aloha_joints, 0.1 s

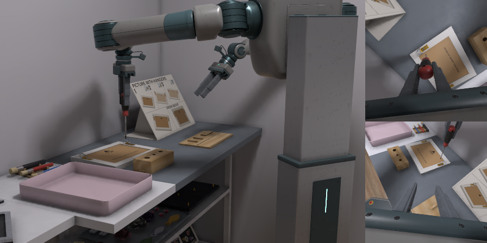R joints 85 22 -106 109 81 -29 -2, 518 135 244, -1 71 -71, 100 0 -1, 50. L joints 75 62 -83 93 -98 85 129, 603 458 214, 0 1 -100, -99 -13 0, 33. Torso joints 874. Base. Camera -1403 1071 580, 89 -40 -21, -40 -91 0
[1.306, 1.075, -1.442, 1.624, -1.709, 1.477, 2.253, 0.25, 1.487, 0.384, -1.858, 1.904, 1.414, -0.513, -0.033, 0.39, 0.874, 0.000, 0.000, 0.000]

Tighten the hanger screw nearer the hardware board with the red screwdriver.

[1.295, 1.036, -1.437, 1.608, -1.720, 1.471, 2.407, 0.00, 1.487, 0.383, -1.858, 1.905, 1.411, -0.513, -0.030, 0.39, 0.875, 0.000, 0.000, 0.000]
